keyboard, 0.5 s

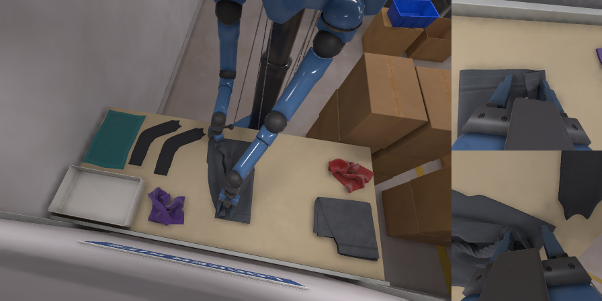R -65 1156 582, -15 98 -9, -50 0 87, 59. L 2 1150 176, -20 82 -54, -94 0 35, 60. Base. Camera 1186, 0 91 42, 100 0 0

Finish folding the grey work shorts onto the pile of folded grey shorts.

R> a4 r6 w5 L> a7 r6 w1
